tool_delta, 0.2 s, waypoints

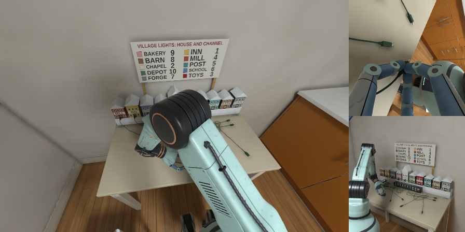R 66 623 259, 80 59 -9, 20 -42 -89, 3, tips 0 -12 145, 3 2 141, -11 8 146. Base. Camera 1503, 0 71 70, 100 0 0

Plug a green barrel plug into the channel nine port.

R519492500519518488497t500511494i495497497m511489492 B500500500
